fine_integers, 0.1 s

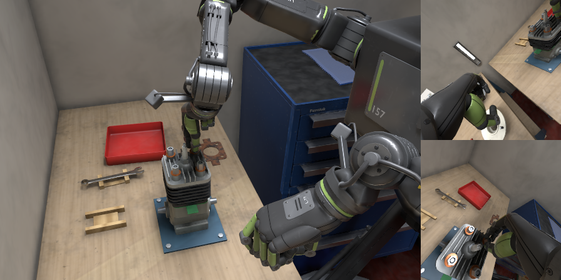R 440 -222 204, 1 3 -100, -13 -99 -3, 4, tips 15 36 124, 24 55 125, 6 55 124, -10 43 56, -22 42 51. L 435 136 233, 0 0 -100, -92 39 0, 18, tips 17 -23 106, 17 -70 108, 6 -44 74, -10 -40 66, -21 -39 60. Base. Camera 666 440 706, -31 -76 -57, -93 38 0
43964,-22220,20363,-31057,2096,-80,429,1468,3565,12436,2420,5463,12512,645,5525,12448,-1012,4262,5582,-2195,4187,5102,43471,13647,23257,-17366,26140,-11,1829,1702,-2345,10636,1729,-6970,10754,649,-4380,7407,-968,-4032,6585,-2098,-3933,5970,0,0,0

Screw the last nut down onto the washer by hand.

43975,-22243,20374,-31026,2121,23,0,1609,4638,12085,2270,5014,12312,645,5194,12290,-1022,4282,5542,-2155,4192,5119,43495,13651,23289,-17360,26134,-13,1848,1716,-2294,10646,1727,-6975,10750,651,-4387,7363,-973,-4039,6583,-2075,-3931,5968,-2,-8,-2
